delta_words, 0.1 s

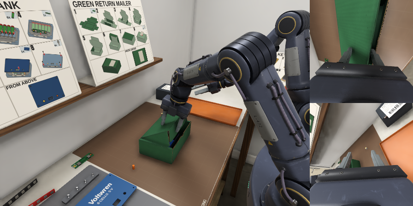R 213 427 1006, -87 43 22, 48 67 57, 60. L 66 468 728, -19 98 10, 87 22 -44, 58. Base. Camera 593, 0 45 89, 100 0 0

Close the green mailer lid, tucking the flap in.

R right 2 down 1 away 58 tipnear 15 cw 2 tipleft 4 L right 4 down 8 near 3 tipnear 1 tipright 1 open 16 B500500500
